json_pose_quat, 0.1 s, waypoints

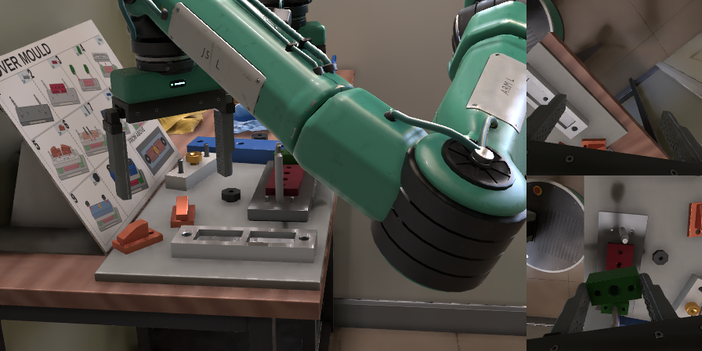R 389 208 1016, -1 -3 -100, 85 52 -2, 58. L 377 543 1025, 0 0 -100, 56 83 0, 110. Base. Camera -40 1187 1298, 41 -85 -34, -91 -42 -3
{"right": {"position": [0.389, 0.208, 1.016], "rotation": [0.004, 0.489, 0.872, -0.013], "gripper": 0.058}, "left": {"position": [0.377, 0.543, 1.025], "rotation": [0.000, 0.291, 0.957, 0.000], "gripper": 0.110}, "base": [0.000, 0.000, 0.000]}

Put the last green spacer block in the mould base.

{"right": {"position": [0.386, 0.246, 1.016], "rotation": [0.006, 0.580, 0.815, -0.010], "gripper": 0.047}, "left": {"rotation": [0.000, 0.288, 0.958, 0.000]}}
